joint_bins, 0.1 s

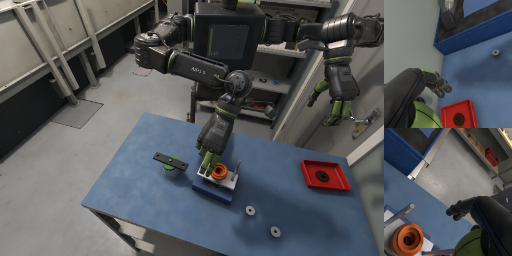R joints 98 15 -96 77 61 -92 82, 599 -83 173, -7 -13 -99, 92 -40 -1, 95, tips 15 -8 124, 24 102 125, 6 101 125, -10 40 66, -21 39 59. L joints 110 55 -89 112 73 -87 66, 500 237 272, 0 1 -100, -99 -16 0, 70, tips 15 -5 125, 24 -89 125, 6 -89 125, -10 -40 66, -21 -39 60. Torso joints 459. Base. Camera 908 -154 639, -67 2 -74, 0 100 2

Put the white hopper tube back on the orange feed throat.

128 142 128 142 126 128 129 252 128 128 128 128 128 128 128 128 128 128 128 128 128 128 128 128 128 128 128 128 128 128 185 128 128 128 128 128 128 128 128 128 128 128 128 128 128 128 128 128 128 128
